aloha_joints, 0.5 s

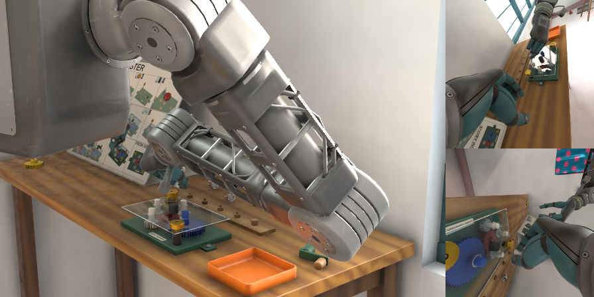R joints 31 27 -72 118 1 -50 -17, 443 74 895, 76 1 -65, 2 100 5, 4, tips 17 33 125, 16 60 126, 7 45 63, -10 43 56. L joints 68 76 -82 107 109 -52 -51, 471 299 942, 0 0 -100, -34 94 0, 38, tips 15 -20 124, 24 -73 125, 6 -73 125, -10 -41 66. Torso joints 371. Base. Camera -546 -700 1278, 80 54 -24, 56 -83 -1
[1.191, 1.331, -1.429, 1.874, 1.908, -0.914, -0.887, 0.40, 0.015, -0.020, 0.124, 0.024, -0.073, 0.125, 0.006, -0.073, 0.125, -0.010, -0.041, 0.066, 0.546, 0.476, -1.249, 2.058, 0.022, -0.874, -0.300, 0.05, 0.017, 0.033, 0.125, 0.016, 0.060, 0.126, 0.007, 0.045, 0.063, -0.010, 0.043, 0.056, 0.371, 0.000, 0.000, 0.000]

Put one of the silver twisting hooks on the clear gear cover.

[1.191, 1.331, -1.429, 1.874, 1.909, -0.913, -0.887, 0.39, 0.015, -0.021, 0.124, 0.024, -0.073, 0.125, 0.006, -0.074, 0.126, -0.010, -0.041, 0.065, 0.386, 0.359, -1.315, 1.908, -0.567, -0.722, -0.254, 0.00, 0.017, 0.043, 0.122, 0.017, 0.052, 0.123, 0.007, 0.045, 0.063, -0.010, 0.042, 0.056, 0.371, 0.000, 0.000, 0.000]
